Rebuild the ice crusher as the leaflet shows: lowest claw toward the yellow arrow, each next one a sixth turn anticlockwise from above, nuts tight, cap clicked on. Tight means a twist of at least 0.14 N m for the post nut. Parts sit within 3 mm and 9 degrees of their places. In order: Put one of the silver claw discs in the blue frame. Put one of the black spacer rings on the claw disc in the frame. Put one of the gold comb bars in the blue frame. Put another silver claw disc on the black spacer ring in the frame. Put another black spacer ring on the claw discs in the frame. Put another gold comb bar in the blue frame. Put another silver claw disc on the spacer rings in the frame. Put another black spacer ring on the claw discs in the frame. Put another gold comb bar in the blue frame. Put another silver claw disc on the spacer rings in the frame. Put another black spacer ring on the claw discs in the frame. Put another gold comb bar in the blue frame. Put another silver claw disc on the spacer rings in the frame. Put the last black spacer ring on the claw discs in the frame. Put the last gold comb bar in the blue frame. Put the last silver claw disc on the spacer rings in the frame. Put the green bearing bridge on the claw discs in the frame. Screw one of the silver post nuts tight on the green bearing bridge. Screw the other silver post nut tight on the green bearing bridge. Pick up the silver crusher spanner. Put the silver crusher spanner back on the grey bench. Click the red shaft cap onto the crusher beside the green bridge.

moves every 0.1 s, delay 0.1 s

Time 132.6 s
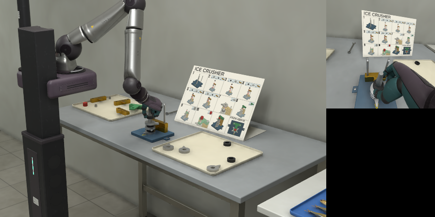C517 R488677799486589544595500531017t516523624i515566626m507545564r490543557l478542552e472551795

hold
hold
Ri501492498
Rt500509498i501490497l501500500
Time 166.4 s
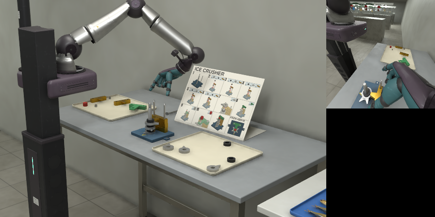C517 R497648810460585465434500575070t515489623i515605624m506544574r490540566l478540559e470555827

R508505481500511500500t500516501
R514509469501519500500t500511500i500488500
R519512460501527499500t500508500i500490500
R521514455501533499500t500502500i500494500
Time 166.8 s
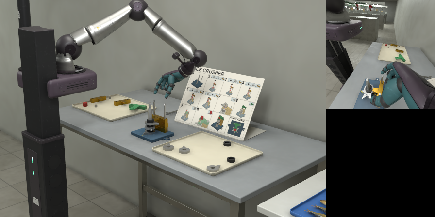C517 R502651801454585474451500587044t515507625i515589626m506544574r490540566l478540559e475559818

R521514454500536499500t500511499i500495500m500500499
R519514455500537499500t500502500m500500501
R518513457500537498500t500507500i500492500m500500499
R516512459500537498500t501516498i502480498m500500497r500500497l501500498e503510452
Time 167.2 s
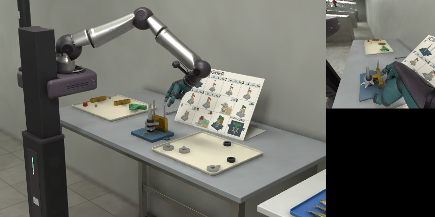C517 R509656786448585497493500600035t515513625i515583626m506544574r490540566l478540559e480566801

R515512461500537498500t500498500i500500499m500500501r500500501l501499500e499506455
R514511462500537499500i499506500m500500501r500500501
R514511463500537499500m500500502
R513511464499537499500l500500501
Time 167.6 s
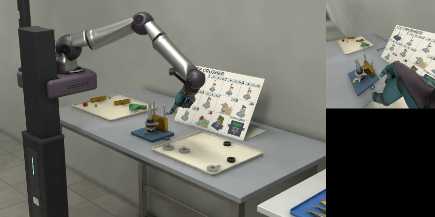C517 R515661773453586520538500592035t515513625i515582625m506544574r490540566l479539559e479568786

R512511465499537498500i500501500
R512510465499537498500
R512510466499537499500
R511509466499537499500
